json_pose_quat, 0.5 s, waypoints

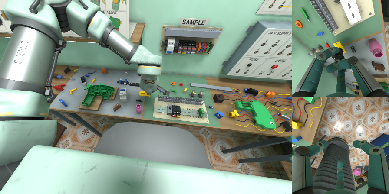R 199 -502 159, 0 0 -100, -100 0 0, 73, tips 0 -45 147, 38 22 147, -38 22 147. L 446 30 105, 31 0 -95, -95 1 -31, 22, tips 0 -26 110, 14 -4 150, -15 -5 150. Base. Head 7 55. Camera 96 6 545, 57 7 -82, 12 -99 0
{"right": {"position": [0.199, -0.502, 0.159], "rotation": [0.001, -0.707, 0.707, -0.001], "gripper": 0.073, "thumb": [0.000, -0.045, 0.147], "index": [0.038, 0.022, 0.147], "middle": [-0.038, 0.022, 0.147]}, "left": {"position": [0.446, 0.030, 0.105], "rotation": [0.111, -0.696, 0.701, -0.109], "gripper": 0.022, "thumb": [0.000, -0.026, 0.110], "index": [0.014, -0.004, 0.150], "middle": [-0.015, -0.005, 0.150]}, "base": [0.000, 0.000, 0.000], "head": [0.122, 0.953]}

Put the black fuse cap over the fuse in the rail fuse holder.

{"right": {"index": [0.039, 0.022, 0.147], "middle": [-0.039, 0.022, 0.147]}, "left": {"position": [0.390, -0.076, 0.126], "rotation": [0.083, -0.513, 0.841, -0.148], "gripper": 0.007, "thumb": [0.000, -0.026, 0.109], "index": [0.000, -0.002, 0.144], "middle": [0.000, -0.002, 0.144]}}
